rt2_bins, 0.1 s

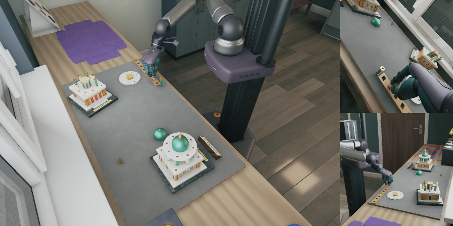R 425 -73 56, 0 0 -100, 77 64 0, 2, tips 15 36 124, 24 52 126, 7 55 125, -10 40 63, -21 39 58. Base. Camera 603 901 798, -18 -66 -73, -96 27 -1

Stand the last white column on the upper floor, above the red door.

0 128 128 128 128 128 128 255 128 128 128 128 128 128 128 128 128 128 129 127 127 128 127 128 128 128
